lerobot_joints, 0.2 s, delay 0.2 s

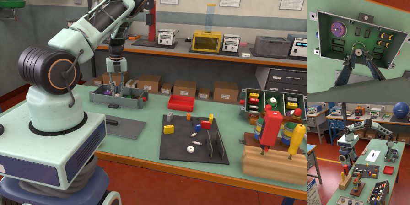R joints 22 61 45 86 -49 55 -170, 588 66 58, -1 1 -100, 46 -89 -1, 24. Torso joints 445. Base. Camera -426 -371 555, 87 20 -45, 24 -97 3
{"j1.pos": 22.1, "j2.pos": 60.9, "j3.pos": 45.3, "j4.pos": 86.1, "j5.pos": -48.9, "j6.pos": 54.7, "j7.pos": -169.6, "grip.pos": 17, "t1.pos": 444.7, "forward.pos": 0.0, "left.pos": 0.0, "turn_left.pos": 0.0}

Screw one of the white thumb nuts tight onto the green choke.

{"j1.pos": 21.6, "j2.pos": 60.8, "j3.pos": 44.2, "j4.pos": 86.2, "j5.pos": -48.3, "j6.pos": 53.9, "j7.pos": -161.8, "grip.pos": 10, "t1.pos": 445.3, "forward.pos": -0.2, "left.pos": -0.2, "turn_left.pos": 0.0}
